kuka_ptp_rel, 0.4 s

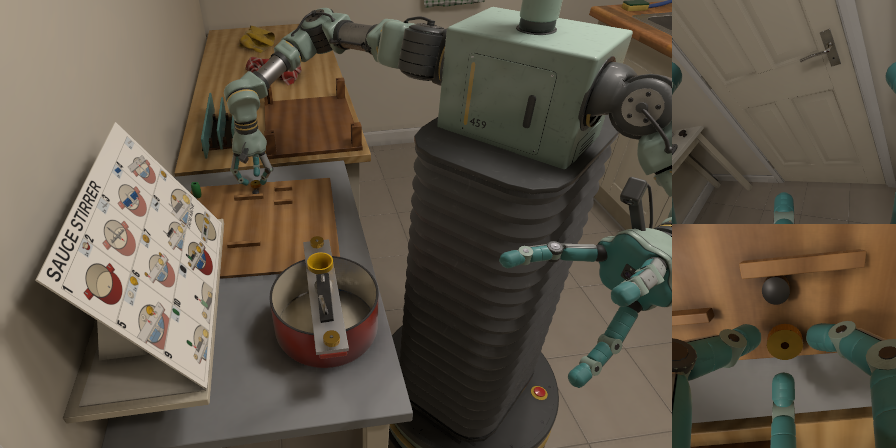R joints 105 105 -128 98 -120 80 -128, 233 -624 42, 0 0 -100, 20 -98 0, 38, tips 0 -27 146, 24 13 147, -24 13 146. L joints 19 48 7 139 64 -68 136, 518 285 395, 94 -34 -7, -33 -94 7, 142, tips 0 82 147, 71 -41 147, -71 -41 147. Torso joints 402. Base. Camera 926 350 788, -57 -54 -62, -67 74 -3

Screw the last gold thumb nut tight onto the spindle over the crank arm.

R: PTP_REL {A1 -4.23, A2 -1.57, A3 0.27, A4 -1.09, A5 3.52, A6 -5.41, A7 1.69}
R: GRIP(37.9)
L: PTP_REL {A1 -0.13, A2 -0.08, A3 0.02, A4 -0.02, A5 -0.07, A6 0.09, A7 -0.13}
